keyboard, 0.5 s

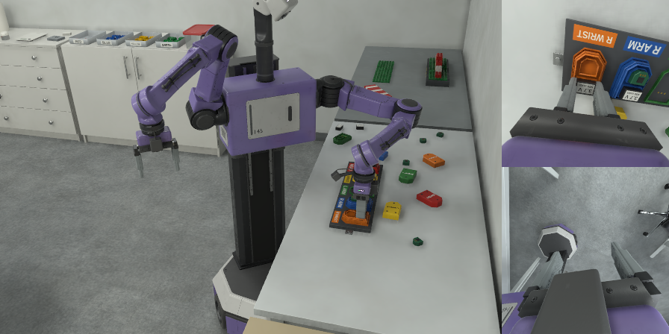R -306 710 1303, 0 100 0, -95 0 -30, 94. L 317 947 1389, 0 100 0, 31 0 95, 33. Base. Camera 1778, -2 48 88, 100 5 0

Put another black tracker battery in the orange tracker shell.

L> x10
